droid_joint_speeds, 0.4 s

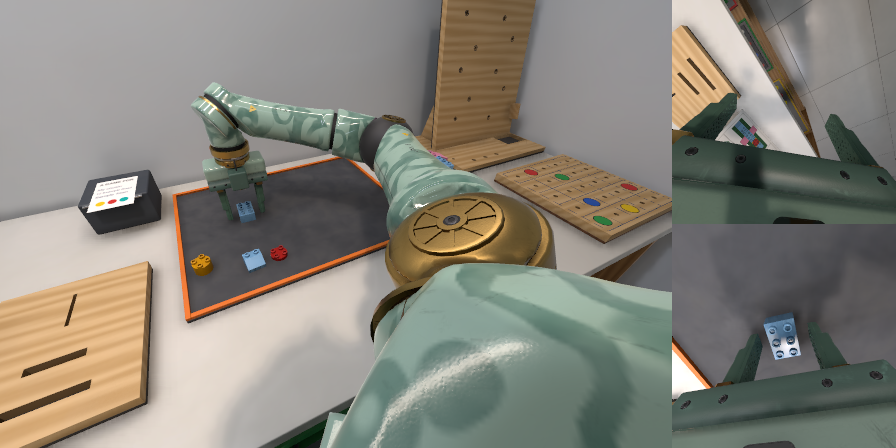R joints 85 74 -56 90 -139 122 21, 541 -497 23, 0 -1 -100, -76 -66 0, 58. L joints 151 29 -100 98 163 -116 106, 511 110 236, 1 0 -100, 0 100 0, 110. Torso joints 112. Base. Head -73 39. Camera 207 -82 389, 23 -74 -64, -96 -29 0

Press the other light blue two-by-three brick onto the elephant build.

[0.00, 0.00, 0.00, 0.02, -0.01, 0.00, 0.01, 1.00, 0.00, 0.00, 0.00, 0.00, 0.00, 0.00, 0.00, 0.00, 0.000, 0.000, 0.000, 0.000, 0.00, 0.00]
